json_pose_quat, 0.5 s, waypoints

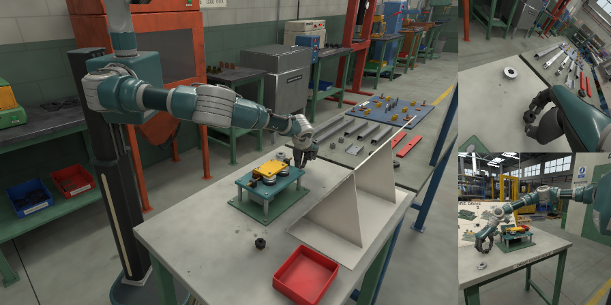R 636 85 24, -2 1 -100, 32 95 0, 28, tips 14 23 124, 24 68 126, 6 64 125, -10 43 56, -22 42 51. Base. Camera 585 -860 566, -20 86 -46, 98 21 -3
{"arm": {"position": [0.636, 0.085, 0.024], "rotation": [0.010, -0.164, -0.986, -0.003], "gripper": 0.028, "thumb": [0.014, 0.023, 0.124], "index": [0.024, 0.068, 0.126], "middle": [0.006, 0.064, 0.125], "ring": [-0.010, 0.043, 0.056], "little": [-0.022, 0.042, 0.051]}, "base": [0.000, 0.000, 0.000]}

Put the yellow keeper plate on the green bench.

{"arm": {"position": [0.630, 0.078, 0.126], "rotation": [0.009, -0.404, -0.915, -0.001], "gripper": 0.076, "thumb": [0.015, 0.001, 0.124], "index": [0.024, 0.092, 0.125], "middle": [0.007, 0.092, 0.125], "ring": [-0.010, 0.041, 0.065], "little": [-0.021, 0.039, 0.059]}}
